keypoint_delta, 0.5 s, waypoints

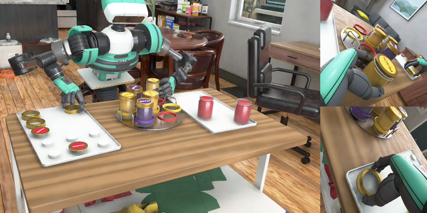R -343 559 1327, 1 100 -1, 93 -1 -36, 66, tips 15 6 125, 23 87 126, 6 86 125, -10 40 61, -21 40 56. L -4 526 1534, -91 25 -33, -34 1 94, 60, tips 14 -10 125, 21 -84 126, 5 -85 126, -13 -85 122, -27 -80 109. Base. Camera 580, 2 37 93, 100 -6 0

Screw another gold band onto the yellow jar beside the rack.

R504488503514500491487500507t500512500i499494500m500492499r500501496l500501496 L500501500505499486495499515t502460490i499523497m500514498r500506500l500500499 B500500500
